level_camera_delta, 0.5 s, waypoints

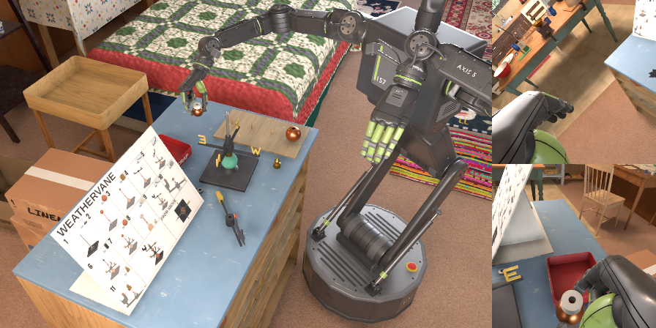R -176 910 1225, 22 86 -45, -89 -1 -45, 19, tips 15 22 124, 15 68 126, 6 45 62, -10 42 56, -22 42 51. L 298 669 778, 0 100 0, 59 0 81, 96, tips 15 12 123, 21 -106 124, 4 -106 125, -13 -107 122, -28 -104 102. Base. Camera 1059, -1 69 72, 100 1 0

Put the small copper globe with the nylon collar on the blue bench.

R450580560501500500484t501517496i503482495m500500500r500500500l500500500 L501500499 B500500500
